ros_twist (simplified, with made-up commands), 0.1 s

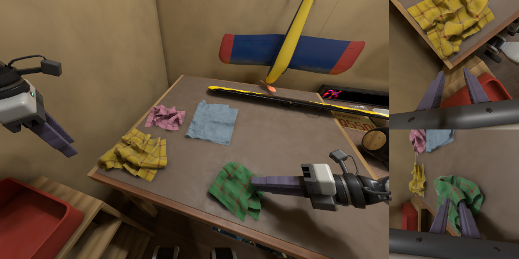R 315 -193 829, 30 76 -58, -22 -54 -82, 21. L 374 353 942, 0 0 -100, -74 -67 0, 44. Base. Head 0 45. Camera 151 0 1231, 71 0 -71, 0 -100 0

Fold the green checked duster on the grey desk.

right_twist: {linear: {x: -0.002, y: -0.007, z: -0.009}, angular: {x: 0.00, y: 0.00, z: 0.00}}
right_gripper: {position: 0.010}
left_twist: {linear: {x: 0.000, y: 0.000, z: 0.000}, angular: {x: 0.00, y: 0.00, z: 0.00}}
left_gripper: {position: 0.044}
cmd_vel: {linear: {x: 0.000, y: 0.000}, angular: {z: 0.00}}
head: {pan: 0.00, tilt: 0.00}
